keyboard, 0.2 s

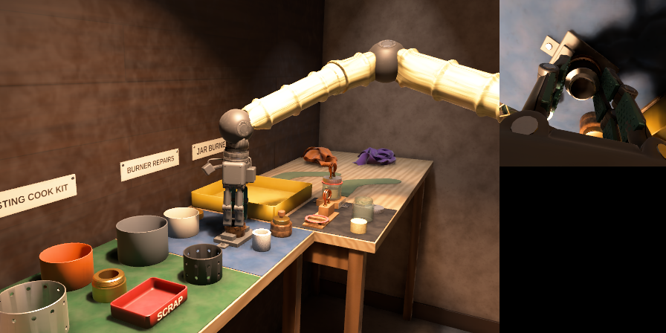R -34 373 1079, -1 100 0, 17 0 98, 43. Base. Camera 1298, 0 22 98, 100 -1 0

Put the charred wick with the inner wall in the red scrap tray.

> r5 x2
